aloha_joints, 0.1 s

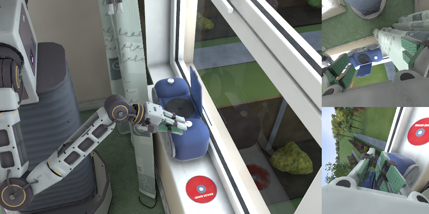R joints -9 36 10 132 21 -65 -65, 575 -388 257, 86 -7 -50, -50 7 -87, 14. L joints 130 24 -94 97 -52 97 -105, 430 -4 530, 0 0 -100, 0 100 0, 112. Torso joints 336. Camera 339 -1112 1101, 16 69 -70, 97 -24 -1
[2.276, 0.420, -1.644, 1.699, -0.905, 1.701, -1.841, 1.00, -0.150, 0.636, 0.178, 2.309, 0.359, -1.126, -1.132, 0.12, 0.336]

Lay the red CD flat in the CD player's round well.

[2.277, 0.419, -1.643, 1.697, -0.904, 1.703, -1.842, 1.00, -0.198, 0.656, 0.242, 2.245, 0.433, -1.121, -1.177, 0.12, 0.336]
